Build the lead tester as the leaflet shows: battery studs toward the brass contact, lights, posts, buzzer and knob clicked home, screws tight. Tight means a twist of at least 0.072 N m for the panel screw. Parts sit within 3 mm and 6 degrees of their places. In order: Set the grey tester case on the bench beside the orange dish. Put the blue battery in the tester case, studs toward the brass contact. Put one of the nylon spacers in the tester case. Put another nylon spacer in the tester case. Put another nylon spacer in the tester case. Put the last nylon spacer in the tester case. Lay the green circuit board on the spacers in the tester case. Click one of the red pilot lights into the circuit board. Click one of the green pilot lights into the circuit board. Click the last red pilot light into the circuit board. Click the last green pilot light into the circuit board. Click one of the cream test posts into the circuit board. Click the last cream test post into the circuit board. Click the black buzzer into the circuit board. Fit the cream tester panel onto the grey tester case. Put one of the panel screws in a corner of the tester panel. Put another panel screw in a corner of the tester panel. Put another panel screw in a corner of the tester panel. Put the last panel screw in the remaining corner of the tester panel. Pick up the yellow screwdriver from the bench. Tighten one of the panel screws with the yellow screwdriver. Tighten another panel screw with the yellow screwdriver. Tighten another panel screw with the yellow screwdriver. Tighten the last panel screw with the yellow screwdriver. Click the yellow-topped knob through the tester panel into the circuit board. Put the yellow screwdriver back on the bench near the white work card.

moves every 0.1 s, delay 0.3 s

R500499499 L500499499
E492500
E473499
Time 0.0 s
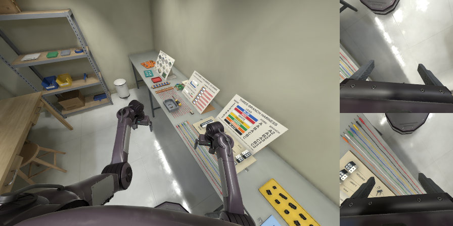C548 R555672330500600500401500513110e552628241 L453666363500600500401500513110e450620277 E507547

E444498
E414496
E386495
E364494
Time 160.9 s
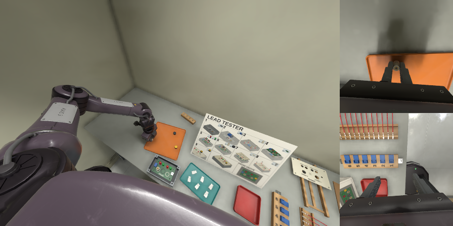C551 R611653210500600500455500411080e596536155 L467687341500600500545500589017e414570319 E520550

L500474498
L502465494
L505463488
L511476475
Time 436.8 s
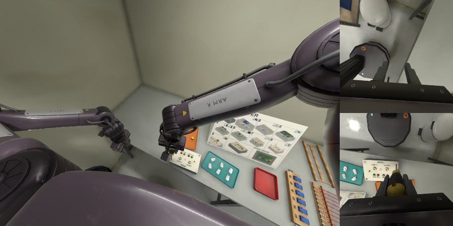C551 R503641303500600499402500519033e554519281 L435668317500600500523500597043e382557286 E520550

R501500499500554500500e523528511
R501500499500556501500
R501500499500556501500
R500500499500555500500
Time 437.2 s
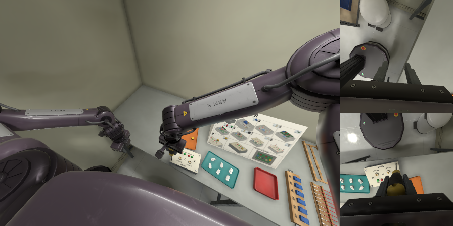C551 R503643303500600499425500566033e559527284 L435668317500600500523500597043e382557286 E520550

R500500499500555500500
R500500499501555500500
R501500499501556501500e506514502
R501500500501556501500
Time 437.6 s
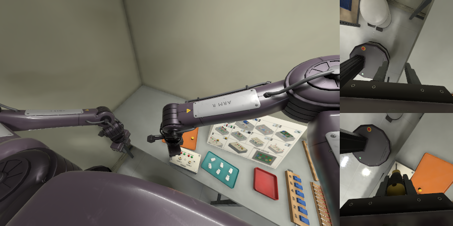C551 R502643303499600500490500599033e564534286 L435668317500600500523500597043e382557286 E520550

R500500500501555500500
R500500500501555500500
R501500500501556500500e502508501
R501500500501556500500e497502501
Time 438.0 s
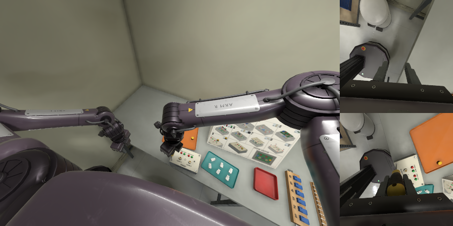C551 R503643303500600501569500573033e568540287 L435668317500600500523500597043e382557286 E520550

R501500499501555500500e497499500
R501500499501555500500e498499500
R501500499501555499500e496499501
R501500499501555499500e497499501
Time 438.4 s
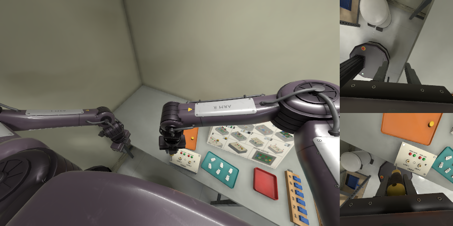C551 R503643303500600501600500495033e569545287 L435668317500600500523500597043e382557286 E520550

R501500499501556499500e496499501
R501500499501556499500e496500501
R501500499500555500500e497497500
R502500499501551500500
